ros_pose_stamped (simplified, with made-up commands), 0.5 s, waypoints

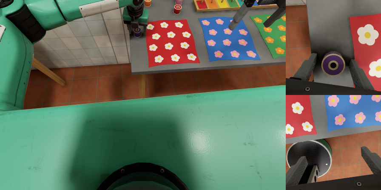R 427 -390 210, 0 0 -100, 0 -100 0, 110. L 650 -33 18, 19 -5 -98, -25 -97 0, 67. Base. Head -6 69. Camera 110 -8 489, 36 -3 -93, -10 -99 0
right_pose: {position: {x: 0.4270, y: -0.3902, z: 0.2104}, orientation: {x: -1.000, y: 0.000, z: 0.001, w: 0.001}}
right_gripper: {position: 0.1100}
left_pose: {position: {x: 0.6499, y: -0.0333, z: 0.0179}, orientation: {x: 0.987, y: -0.124, z: 0.099, w: 0.011}}
left_gripper: {position: 0.0670}
base: {forward: 0.0000, left: 0.0000, turn_left: 0.000}
head: {pan: -0.101, tilt: 1.201}

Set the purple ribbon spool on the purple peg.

right_pose: {position: {x: 0.4270, y: -0.3901, z: 0.2105}, orientation: {x: -1.000, y: 0.000, z: 0.001, w: 0.000}}
left_pose: {position: {x: 0.6499, y: -0.0331, z: 0.0179}, orientation: {x: 0.987, y: -0.124, z: 0.101, w: 0.010}}
left_gripper: {position: 0.0590}
